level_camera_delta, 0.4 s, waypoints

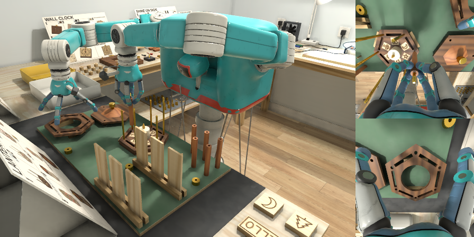R -369 439 837, 0 100 1, -100 0 2, 126, tips 0 -94 109, 94 0 110, 0 94 110, -94 0 110. L -149 383 822, 0 100 -1, -100 0 2, 11, tips 0 12 123, 13 0 124, 0 -12 123, -11 0 123. Base. Camera 524, 1 48 88, 100 -2 0

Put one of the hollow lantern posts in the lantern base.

R500500500t500500500i500500500m500500500r500500500 L500520500500500500502t500502500i502500500m500498500r498500500 B500500500
